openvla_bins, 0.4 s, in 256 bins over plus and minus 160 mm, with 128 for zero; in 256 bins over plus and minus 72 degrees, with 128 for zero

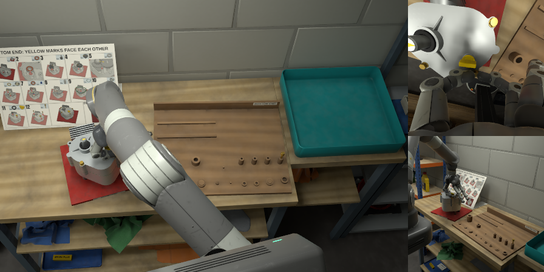R -272 55 1471, -4 54 84, 92 -31 25, 4, tips 0 -15 158, 30 115 165, 0 12 160, -30 116 164. Base. Camera 1441, 4 -54 -84

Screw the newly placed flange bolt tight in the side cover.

128 128 128 128 134 137 0 128 129 128 128 123 131 128 126 127 128 120 133 128 128 128
